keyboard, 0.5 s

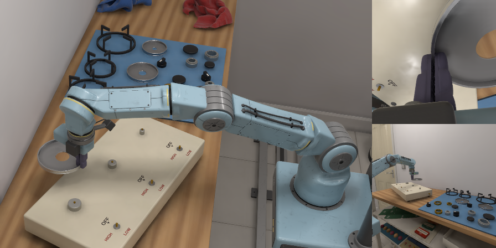R -173 1108 1143, 0 100 0, -85 -1 53, 2. Base. Camera 1252, 6 64 77, 100 -9 0

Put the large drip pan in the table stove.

> a12 f6 s40 q3 x2
